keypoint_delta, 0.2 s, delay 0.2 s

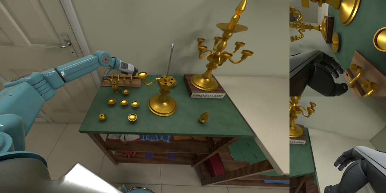R 452 194 100, -9 99 10, 76 0 65, 52, tips 15 13 124, 24 80 125, 6 80 125. L -96 403 598, 2 76 64, -100 0 3, 24, tips 15 -27 124, 24 -66 125, 6 -66 125. Base. Camera 489, 0 72 69, 100 0 0

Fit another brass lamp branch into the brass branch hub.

R500500500503500503496500497t500500500i500500500m500500500 L500511510498502500507501499t500500500i500500500m500500500
